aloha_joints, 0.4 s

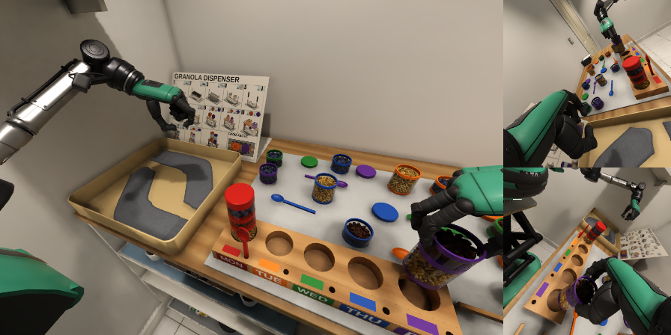R joints 112 72 -93 121 124 -68 -42, 385 -156 173, 1 1 -100, 3 100 1, 48, tips 14 14 124, 23 78 125, 4 77 124, -10 43 56, -22 42 50. L joints 68 74 -38 78 124 -89 -61, 493 389 211, 8 -23 -97, -35 90 -24, 10, tips 18 -29 106, 18 -65 108, 6 -43 74, -10 -40 66, -21 -39 60. Torso joints 236. Base. Head 23 31. Camera 142 35 439, 71 33 -62, 39 -92 -5
[1.184, 1.288, -0.659, 1.369, 2.162, -1.554, -1.073, 0.10, 0.018, -0.029, 0.106, 0.018, -0.065, 0.108, 0.006, -0.043, 0.074, -0.010, -0.040, 0.066, -0.021, -0.039, 0.060, 1.956, 1.262, -1.616, 2.115, 2.158, -1.187, -0.738, 0.50, 0.014, 0.014, 0.124, 0.023, 0.078, 0.125, 0.004, 0.077, 0.124, -0.010, 0.043, 0.056, -0.022, 0.042, 0.050, 0.236, 0.000, 0.000, 0.000, 0.399, 0.544]

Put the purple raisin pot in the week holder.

[1.183, 1.290, -0.659, 1.371, 2.162, -1.553, -1.073, 0.10, 0.018, -0.029, 0.106, 0.018, -0.065, 0.108, 0.006, -0.043, 0.074, -0.010, -0.040, 0.066, -0.021, -0.039, 0.060, 1.930, 1.318, -1.623, 2.163, 2.149, -1.185, -0.765, 0.35, 0.020, 0.066, 0.102, 0.021, 0.050, 0.117, 0.005, 0.051, 0.115, -0.010, 0.043, 0.056, -0.022, 0.042, 0.050, 0.236, 0.000, 0.000, 0.000, 0.399, 0.543]
